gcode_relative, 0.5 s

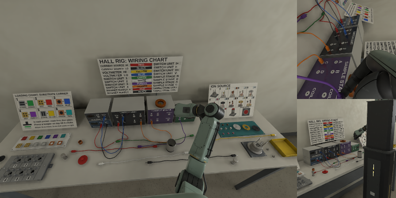R 277 608 228, 11 64 -76, -98 22 4, 0, tips 17 42 149, 22 67 151, 8 54 76, -14 52 67. Base. Head 86 42. Camera 36 84 841, 5 74 -67, 100 -7 0

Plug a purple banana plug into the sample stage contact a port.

G91 G1 X-106.8 Y12.9 Z-48.6 A-0.1 B0.0 C10.0 S0.0
M100 (thumb) -1.2 -10.3 4.0
M100 (index) -1.7 10.0 4.9
